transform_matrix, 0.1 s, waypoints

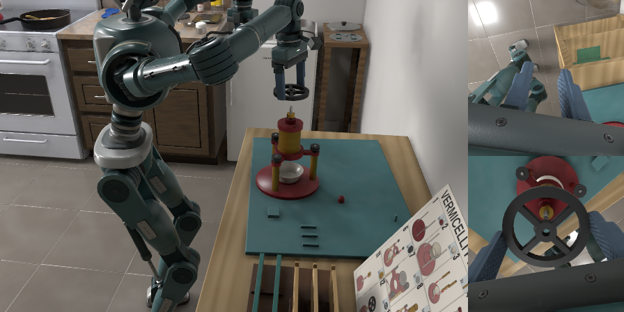R 458 -222 1160, 8 -6 -99, -62 -78 0, 95. L 367 337 1134, 0 0 -100, 82 -58 0, 31. Base. Camera 249 -1336 1608, 4 86 -50, 100 -5 -1
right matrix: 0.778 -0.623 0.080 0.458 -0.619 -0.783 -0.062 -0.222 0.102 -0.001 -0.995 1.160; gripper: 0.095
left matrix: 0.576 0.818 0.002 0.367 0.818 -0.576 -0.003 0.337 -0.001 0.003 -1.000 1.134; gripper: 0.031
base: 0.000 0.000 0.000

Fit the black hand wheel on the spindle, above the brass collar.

right matrix: 0.778 -0.623 0.080 0.459 -0.619 -0.783 -0.062 -0.223 0.101 -0.001 -0.995 1.132; gripper: 0.085
left matrix: 0.576 0.818 0.003 0.367 0.818 -0.576 -0.004 0.337 -0.001 0.004 -1.000 1.134
